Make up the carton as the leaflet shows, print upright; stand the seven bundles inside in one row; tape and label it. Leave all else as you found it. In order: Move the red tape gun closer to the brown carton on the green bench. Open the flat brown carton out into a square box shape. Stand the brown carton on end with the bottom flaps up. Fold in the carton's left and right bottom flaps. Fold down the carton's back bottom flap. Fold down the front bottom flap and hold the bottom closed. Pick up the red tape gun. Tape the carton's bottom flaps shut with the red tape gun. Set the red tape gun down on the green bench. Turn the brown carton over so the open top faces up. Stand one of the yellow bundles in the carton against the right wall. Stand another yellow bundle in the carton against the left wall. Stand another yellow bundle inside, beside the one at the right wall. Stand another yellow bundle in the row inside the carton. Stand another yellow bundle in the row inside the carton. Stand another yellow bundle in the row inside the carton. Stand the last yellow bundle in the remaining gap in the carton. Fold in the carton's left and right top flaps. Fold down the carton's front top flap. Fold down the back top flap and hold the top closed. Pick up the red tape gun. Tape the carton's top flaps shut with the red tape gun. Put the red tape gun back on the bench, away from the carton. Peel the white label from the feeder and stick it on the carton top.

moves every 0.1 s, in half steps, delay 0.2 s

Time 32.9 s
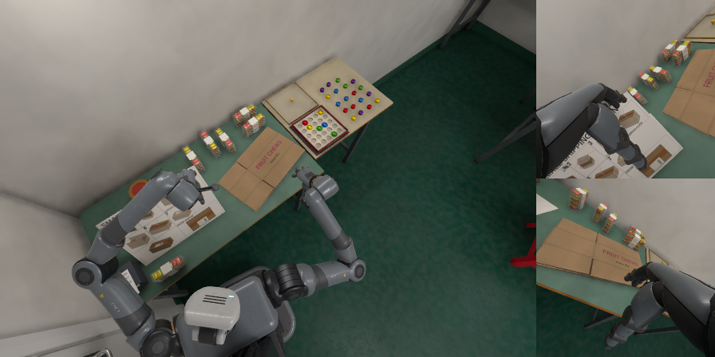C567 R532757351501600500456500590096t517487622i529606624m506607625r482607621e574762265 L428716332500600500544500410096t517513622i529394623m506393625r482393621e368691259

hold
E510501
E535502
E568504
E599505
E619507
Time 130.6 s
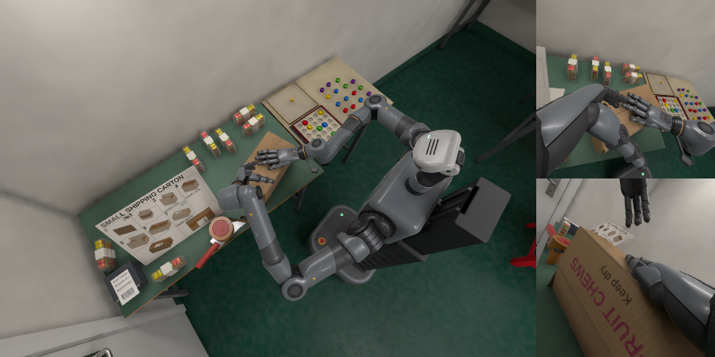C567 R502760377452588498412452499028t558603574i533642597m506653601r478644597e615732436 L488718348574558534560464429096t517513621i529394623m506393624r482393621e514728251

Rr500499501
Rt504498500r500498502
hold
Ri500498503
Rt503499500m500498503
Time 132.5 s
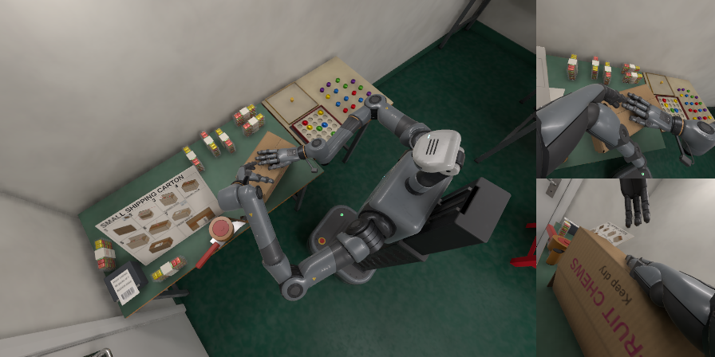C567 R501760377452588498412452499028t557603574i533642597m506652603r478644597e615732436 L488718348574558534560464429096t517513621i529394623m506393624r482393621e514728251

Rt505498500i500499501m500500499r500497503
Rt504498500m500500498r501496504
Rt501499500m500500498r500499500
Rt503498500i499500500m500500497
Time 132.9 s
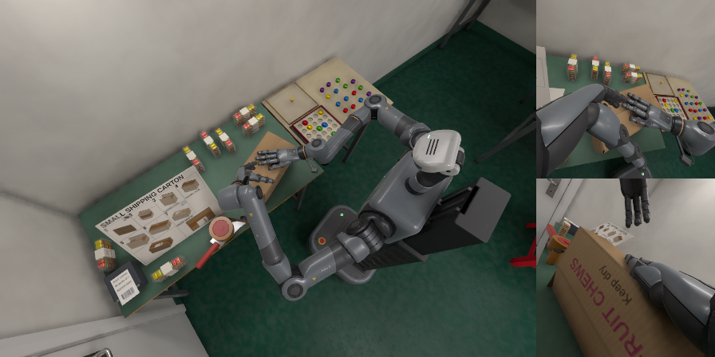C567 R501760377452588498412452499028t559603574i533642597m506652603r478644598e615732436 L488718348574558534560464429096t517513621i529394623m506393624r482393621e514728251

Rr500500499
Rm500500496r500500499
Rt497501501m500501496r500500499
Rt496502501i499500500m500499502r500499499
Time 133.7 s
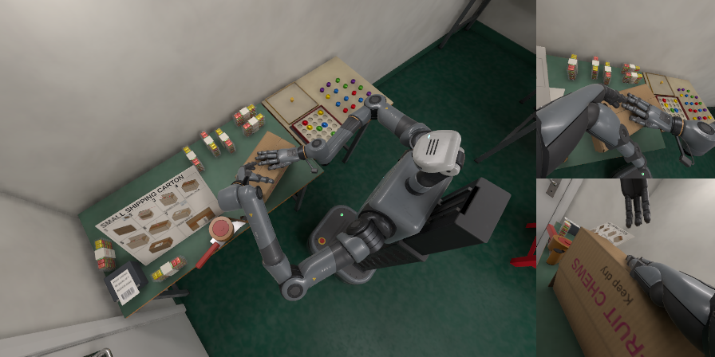C567 R501760377452588498412452498027t555604574i533643596m506652600r478644598e615732436 L488718347574558534560464429096t517513621i529394623m506393624r482393621e514728251

Rt498500500r500499499
Rt499500500m500499501r500499499
Rt500500501i499498503m500498502r500499500
Rm500497502r500499501
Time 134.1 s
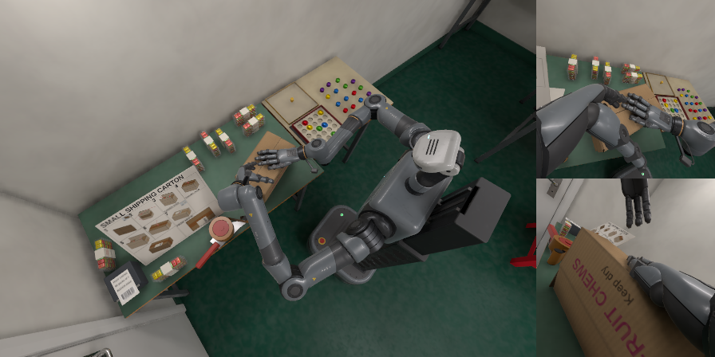C567 R501760377453588498412452498029t554604574i533644595m506654600r478644595e615732436 L488718347574558534560464429096t517513621i529394623m506393624r482393621e514728251

Ri499497504m500498502
Rt499500500r500500502
Ri499497503r500500502
Rm500498503r500499503
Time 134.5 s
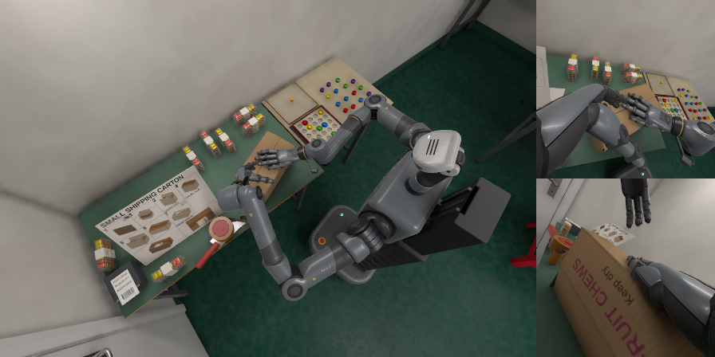C567 R501760377453588498412453498028t554604574i534644595m506654600r478644594e615732436 L488718347574558534560464429096t517513621i529394623m506393624r482393621e514728251

Ri499497504
Rt499500500i499496505m500497503
Rr500498503
Ri499497504m500497503
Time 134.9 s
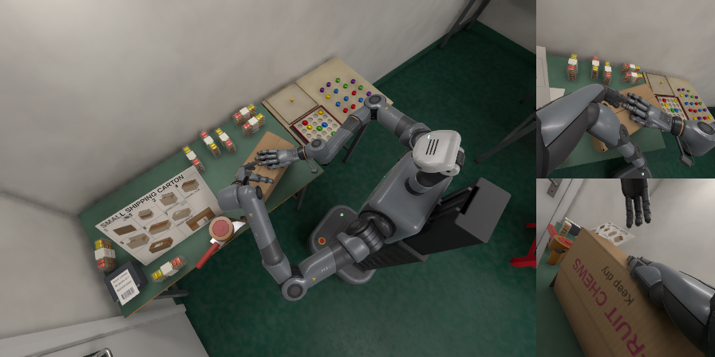C567 R501760377453588498412452498028t553604574i534644595m506654600r478645596e615732436 L488718347574558534560464429096t517513621i529394623m506393624r482393621e514728251

Rt500500501i499497504
Ri499496504r500498503
Ri499494506
Rt499500500
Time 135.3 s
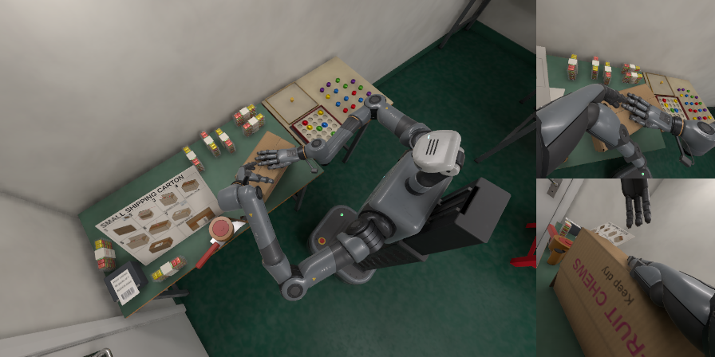C567 R501760377452588498412452498028t553604574i533644596m506653601r478644596e615732436 L488718347574558534560464429096t517513621i529394623m506393624r482393621e514728251

Ri499496503m500498503
Rr500499501
Ri499497502
Ri499498503m500499502
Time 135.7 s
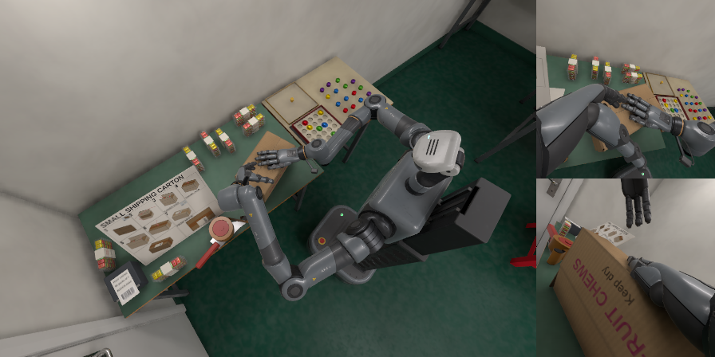C567 R501760377452588498412452498026t553604574i533642597m506652602r478644597e615732436 L488718347574558534560464429096t517513621i529394623m506393624r482393621e514728251

Ri499499502m500498502
hold
Ri499497504m500497503
Ri499497503m500499501
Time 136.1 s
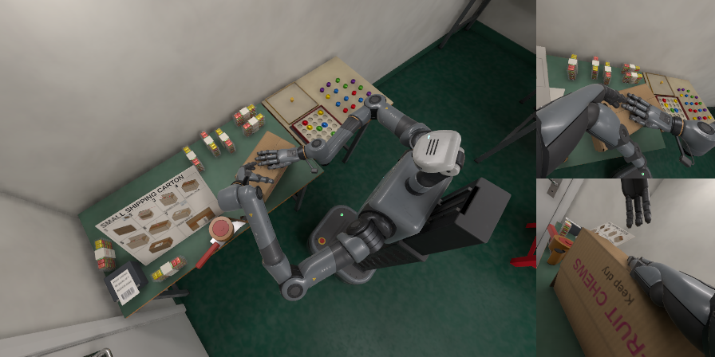C567 R501760377452588498412452498027t553604574i533642597m506653602r478644597e615732436 L488718347574558534560464429096t517513621i529394623m506393624r482393621e514728251

Rm500498501
hold
Ri499497503
Ri499497504m500497503
hold
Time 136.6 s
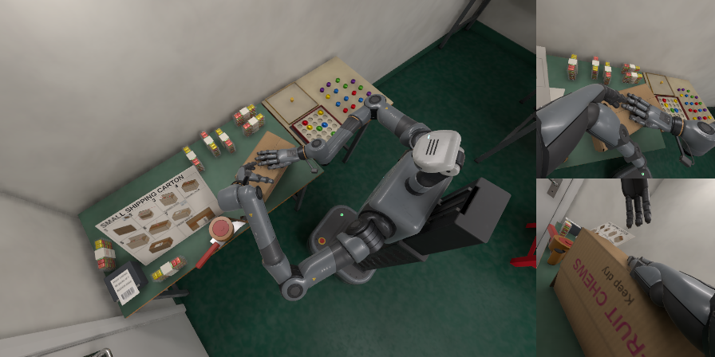C567 R501760377452588498412452498026t553604574i533642597m506652601r478644597e615732436 L488718347574558534560464429096t517513621i529394623m506393624r482393621e514728251

hold
Ri499498503
hold
Rt500500499m500498503
Ri499498502
Rm500497504
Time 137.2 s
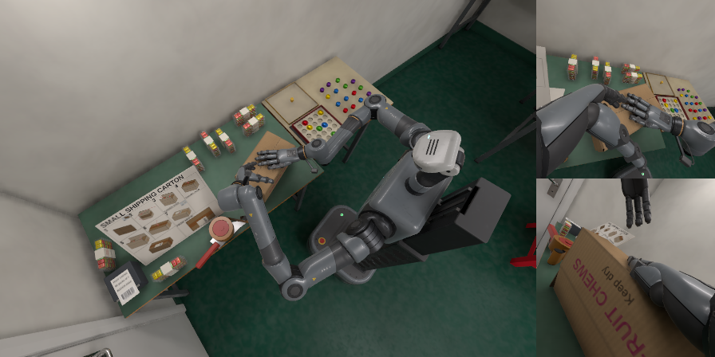C567 R501760377452588498412452498027t553604574i533643597m506652601r478644597e615732436 L488718347574558534560464429096t517513621i529394623m506393624r482393621e514728251

Rt501500500m500498503
Rt503499500m500499502 Lt500496502i500504501m500502500r500501500
Rt502500501i499497503 L482516482502498504500t500490502i499510501m500508500r501507500
Ri499497503m500499501 L459536456502498508500t500486502i499515501m500513500r501512500
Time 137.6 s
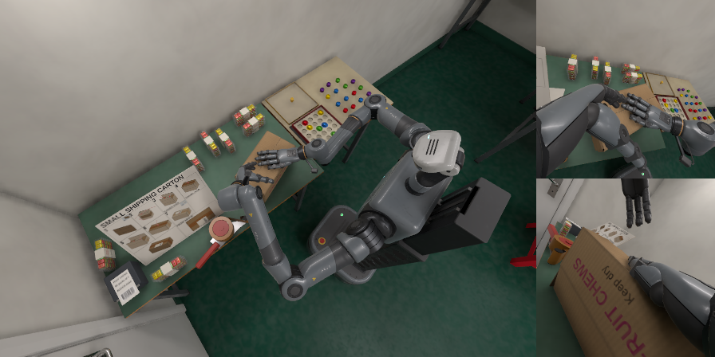C567 R502760377452588498412452498027t552605573i533643596m506653601r478645597e615732436 L488718347574558534560464429096t517513621i529394624m506393624r482393621e514728251

Rt500500501 L445546441503498510500t500488501i499512500m500513500r501511500
L443548437503496510500i499511500m500513500r501511500
Rt500499500r501498502 L444550439503496510500i500505500m500512500r501512500
Rt500499500m500498502 L444548439503496510500t500505499i500505500m500506500r501511500
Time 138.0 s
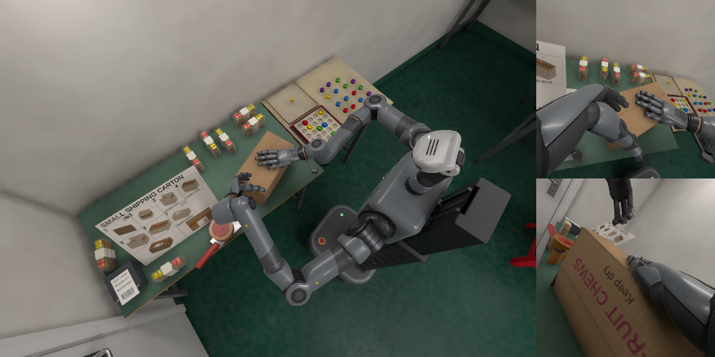C567 R502760377452588498412452498027t554605574i533643596m506653601r478645597e615732436 L479725338570561536564469429075t517499624i528410625m506406624r483405621e517731247

Ri499497504 L442548440502496512500t500513497i500505500m500505500r500505500
R500520504t500500501m500498503 L444548439502496512500t500501500i500504500m500502500r500504500
L444548439501496511500t500502499i500501500m500501500r500501500
Rr501498503 L444548439503496510500t500493500i500501500m500502500r500502500
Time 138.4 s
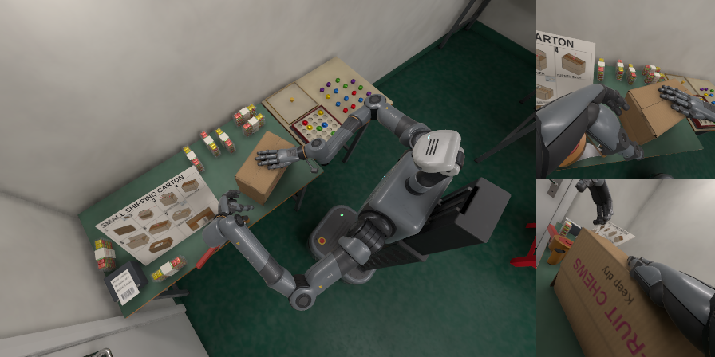C567 R501760377453588498412452498027t553604573i533643596m506653601r478644597e615732436 L467736324563566540568477431072t517504624i527417625m506415624r484416621e521735243

Ri499497503m500495505 L444546439503496510500t500490499
Rt500499500i499497503m500494505 L444548439501496511500t500489500
Rt499500500i499497503m500495504r501498502 L444548439502496512500t500495500i500504500m500502500
Rt498500500m500499501r500499501 L444548439504496512500t501482499i499511499m500506499e496500505
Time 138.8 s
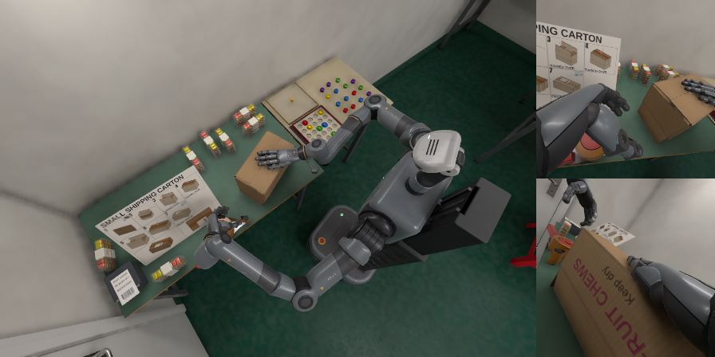C567 R502760377452588498412452498026t553605574i533643597m506653602r478644597e615732436 L455746310557570544572484433062t517496624i527418625m506417624r484418621e523738243

Rt498501500m500499501 L444548439503496510500t500497500i500499500m500500501
Rr500498501 L444546439501496511500i500496500m500499500
L444548439502496512500t499505500
L444548439502496512500
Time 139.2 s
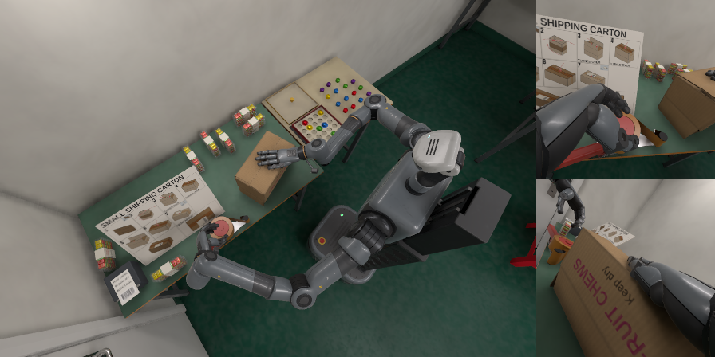C567 R502760377452588498412452498026t552605574i533642597m506653601r478644597e615732436 L443756297550573547575491434047t517484623i526423625m506420625r484418621e522739244

Ri499498503r501497503 L456556453501496511500
L470564473502496508500
Rr501498503 L485550488
Rt499500501i499498502m500498503 L494520497499498503500
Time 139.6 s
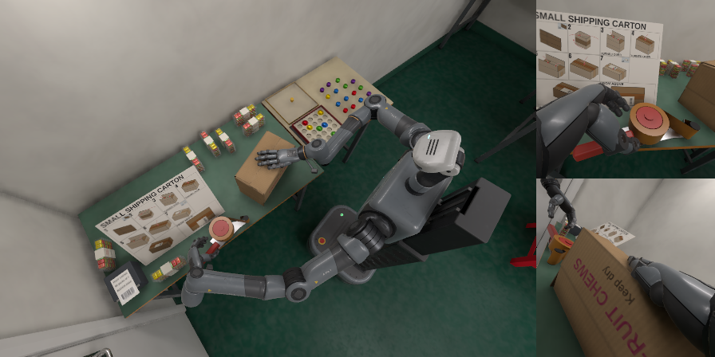C567 R502760377452588498412452498026t552605574i533643596m506653601r478644597e615732436 L432768285542576550577499436054t517488623i527418625m506418624r484418621e518738249

Ri499499501
Rt500499501
Rt501499500i499497503m500498502
Ri499497503r501498503 L499516503500498500500
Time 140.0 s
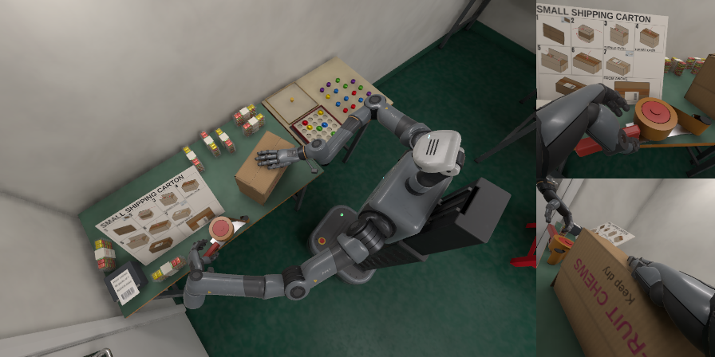C567 R502760377452588498412452498027t552605574i533643596m506653601r478644597e615732436 L431772284540576551578501437054t517488623i527418625m506418624r484418621e517739251

Rt502499500i499497503 L502536504500494500500
L504542503499494498500
Rt501500500 L502536504
Rr501499501 L501530506
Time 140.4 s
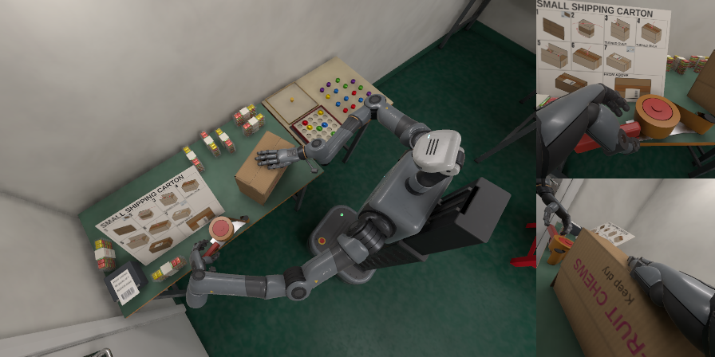C567 R501760377452588498412452498027t552604574i533643596m506653601r478644597e615732436 L432777285539576551580500439054t517488623i527418625m506418624r484418621e519741250

L500528504
L499522503
hold
hold
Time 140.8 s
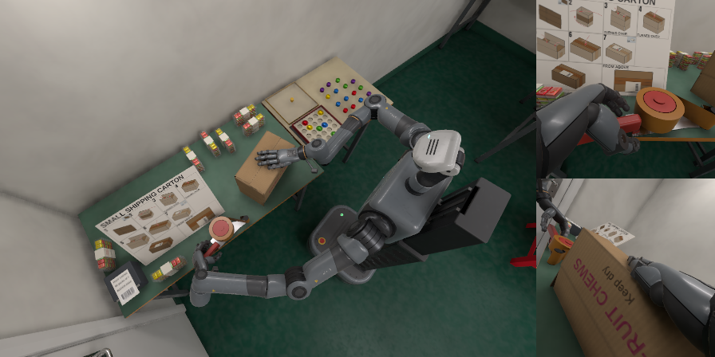C567 R502760377452588498412452498026t552605574i533643596m506653601r478644597e615732436 L432783285539576552580500440054t517488623i527418625m506418624r484418621e520744251

hold
Lt500495500i500504500m500504500r500504500
Rr501498502 Lt500494500i500505500m500505500r500505500
Lr500505500
Lt500496500i500505500m500505500r500505500
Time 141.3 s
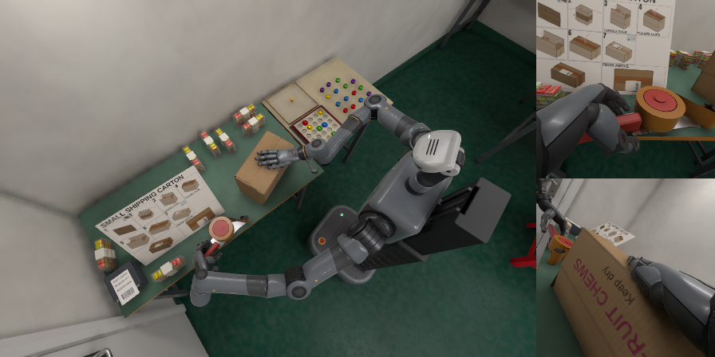C567 R502760377452588498412452498026t552605574i533643596m506653601r478644597e615732436 L432783285539576552580500440050t517487623i527420625m506420624r484419621e520744251

Lt500496500i500505500m500504500r500505500
Li500505500m500504500r500505500
Ri499497504 Lt500496500i500505500m500504500r500506500
Ri499497504 Lt500496500i500505500m500504500r501506500
